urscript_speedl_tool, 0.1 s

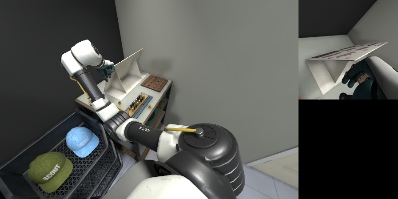R -244 343 507, 2 100 6, -1 -6 100, 17, tips 15 31 125, 24 63 125, 6 63 125, -10 40 66, -21 39 59. Base. Head -46 45. Camera 603, 1 72 69, 100 -2 0

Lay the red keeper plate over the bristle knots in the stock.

speedl(in_tool([-0.003, -0.007, -0.005, 0.00, 0.00, 0.00]), a=5)
rq_move(210)
set_thumb([0.000, 0.000, 0.000])
set_index([0.000, 0.000, 0.000])
set_middle([0.000, 0.000, 0.000])
set_ring([0.000, 0.000, 0.000])
set_little([0.000, 0.000, 0.000])
set_base([-0.008, 0.037, 0.02])
set_head([0.00, 0.00])
